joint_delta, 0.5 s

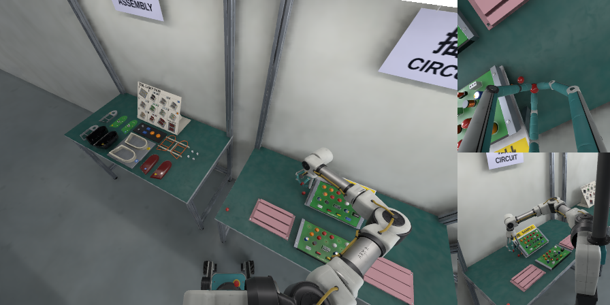R joints 89 62 -104 90 88 -73 28, 590 -456 840, 1 -1 -100, 100 1 1, 13, tips 0 -11 198, 12 8 199, -11 7 199. Torso joints 365. Base. Camera 77 -9 1881, 58 1 -81, 0 -100 -1

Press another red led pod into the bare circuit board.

R518696523715459457619530t500529487i461477477m539476476 B500500500
